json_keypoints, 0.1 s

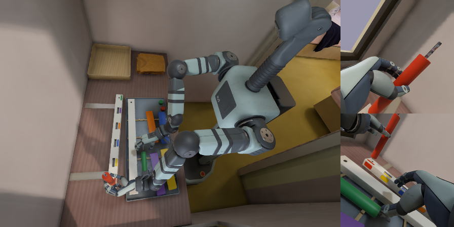R 498 120 886, 26 29 -92, 96 3 28, 57, tips 13 4 104, 20 74 105, 6 74 105, -9 34 55. L 654 275 964, 81 -59 0, -59 -81 1, 22, tips 12 -18 104, 20 -53 105, 5 -53 106, -8 -36 47. Base. Camera 546 391 1727, -22 -49 -84, -98 11 19
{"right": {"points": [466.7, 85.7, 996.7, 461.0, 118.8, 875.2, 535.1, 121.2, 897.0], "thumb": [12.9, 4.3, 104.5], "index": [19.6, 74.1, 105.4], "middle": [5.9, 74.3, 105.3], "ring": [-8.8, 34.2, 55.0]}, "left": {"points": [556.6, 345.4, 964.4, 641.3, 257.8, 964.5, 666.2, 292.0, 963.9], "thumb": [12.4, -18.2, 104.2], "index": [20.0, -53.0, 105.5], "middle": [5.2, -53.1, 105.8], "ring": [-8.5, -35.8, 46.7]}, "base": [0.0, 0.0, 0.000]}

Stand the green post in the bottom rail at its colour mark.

{"right": {"points": [446.7, 128.2, 989.1, 443.9, 157.6, 866.5, 517.5, 160.6, 890.0], "thumb": [12.9, 4.1, 104.5], "index": [19.5, 74.3, 105.4], "middle": [5.8, 74.5, 105.3], "ring": [-8.8, 34.2, 54.4]}, "left": {"points": [556.6, 345.5, 964.7, 645.6, 263.7, 964.8, 661.9, 286.1, 964.4], "thumb": [15.7, -45.2, 95.2], "index": [18.0, -39.8, 101.0], "middle": [4.6, -39.9, 100.0], "ring": [-8.4, -35.8, 46.7]}}
